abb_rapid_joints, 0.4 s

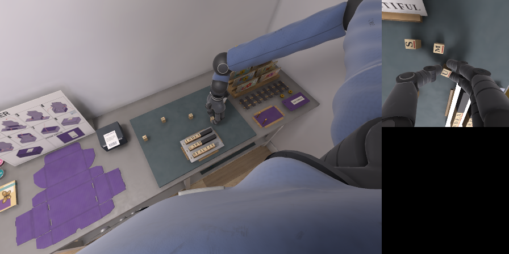R joints 83 51 -121 113 -58 -18 -48, 588 -323 50, 0 0 -100, -97 -26 0, 12, tips 0 -18 177, 15 12 178, -15 20 178. Torso joints 897. Head -19 60. Camera 119 -30 895, 46 -16 -87, -33 -95 0
MoveAbsJ [82.9,51.2,-120.6,112.6,-57.6,-18.0,-47.6], vmax, fine, tool0;
g_MoveTo 11.6;
Set_thumb [0.0,-18.5,177.1];
Set_index [15.2,11.5,177.9];
Set_middle [-15.2,19.7,178.1];
Set_torso [897.2];
Set_head [-19.0,60.5];

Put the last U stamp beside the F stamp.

MoveAbsJ [83.1,51.5,-120.5,113.5,-58.0,-18.2,-47.0], vmax, fine, tool0;
g_MoveTo 0.0;
Set_thumb [0.0,-11.4,175.1];
Set_index [15.2,7.4,177.0];
Set_middle [-15.2,15.5,177.0];
Set_head [-19.0,60.3];
